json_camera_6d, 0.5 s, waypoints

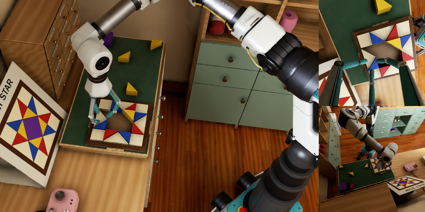R -203 34 1325, -7 61 79, 61 65 -45, 33, tips 0 -23 199, 20 11 199, -20 12 199. Base. Camera 1165, 6 -61 -79
{"arm": {"position": [-0.203, 0.034, 1.325], "rotation": [0.787, -0.452, 0.419, 0.613, 0.646, -0.455], "gripper": 0.033, "thumb": [0.000, -0.023, 0.199], "index": [0.020, 0.011, 0.199], "middle": [-0.020, 0.012, 0.199]}, "base": [0.000, 0.000, 0.000]}

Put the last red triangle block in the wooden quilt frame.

{"arm": {"position": [-0.233, -0.139, 1.451], "rotation": [0.934, -0.243, 0.263, 0.352, 0.753, -0.556], "gripper": 0.033, "thumb": [0.000, -0.023, 0.199], "index": [0.020, 0.012, 0.199], "middle": [-0.020, 0.012, 0.199]}, "base": [0.000, 0.000, 0.000]}
